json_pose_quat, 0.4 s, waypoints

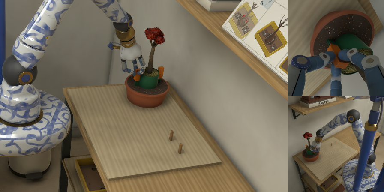R 432 368 152, 30 25 -92, 75 54 39, 9, tips 0 -10 145, 11 7 147, -12 7 146. Base. Camera 440 -1360 1071, 2 86 -51, 99 6 14
{"arm": {"position": [0.432, 0.368, 0.152], "rotation": [0.080, 0.443, 0.874, 0.183], "gripper": 0.009, "thumb": [0.000, -0.010, 0.145], "index": [0.011, 0.007, 0.147], "middle": [-0.012, 0.007, 0.146]}, "base": [0.000, 0.000, 0.000]}

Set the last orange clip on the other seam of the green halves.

{"arm": {"position": [0.435, 0.364, 0.153], "rotation": [0.071, 0.402, 0.894, 0.187], "gripper": 0.000, "thumb": [0.001, -0.007, 0.143], "index": [-0.004, 0.003, 0.140], "middle": [0.001, 0.005, 0.140]}}
